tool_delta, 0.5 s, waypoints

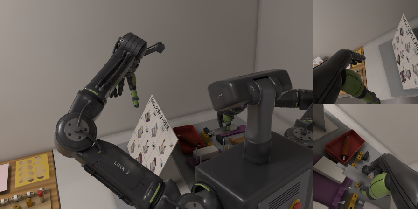R 242 752 1220, -1 100 0, -35 0 94, 11, tips 15 29 124, 16 65 125, 7 45 63, -10 42 56, -22 42 51. L -131 442 950, 0 100 0, 57 0 -82, 96, tips 15 12 123, 21 -106 124, 4 -106 125, -13 -107 122, -28 -104 102. Base. Camera 912, -3 45 89, 100 8 0

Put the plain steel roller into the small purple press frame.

R578461513500500500489t502521493i503478492m500500501r500500500l501500500 L499500500 B500500500
